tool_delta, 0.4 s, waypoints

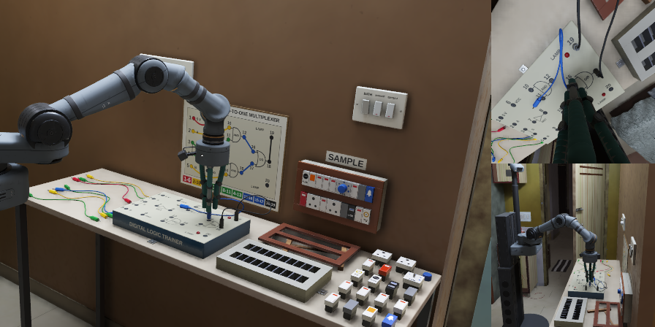R -66 583 1511, 0 100 1, 83 0 -55, 21. Base. Camera 682, 2 28 96, 100 -7 0

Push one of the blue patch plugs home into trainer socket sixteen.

R499500501500499500479 B500500500
